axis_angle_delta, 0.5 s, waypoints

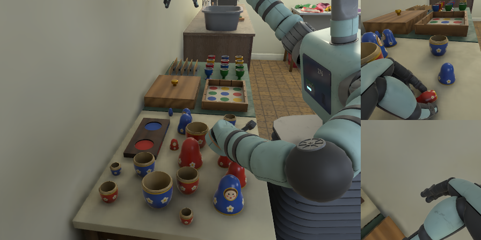R 534 -224 404, 0 0 -100, 100 0 0, 81, tips 13 -10 103, 18 89 104, 3 90 105. L 376 47 12, -55 -32 -77, -51 86 0, 11, tips 13 -22 105, 13 -56 106, 5 -37 62. Base. Camera 531 755 508, 1 -87 -49, -100 -1 -1

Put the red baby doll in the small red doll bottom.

right position: 0.0 0.0 0.0; rotation: -0.41 -0.91 0.04 0.1
left position: 0.0 0.0 0.0; gripper: 0.4; thumb: 0.0 -0.5 -0.1; index: 0.1 0.8 -0.1; middle: 0.0 0.0 -0.1
base: 0.0 0.0 0.0
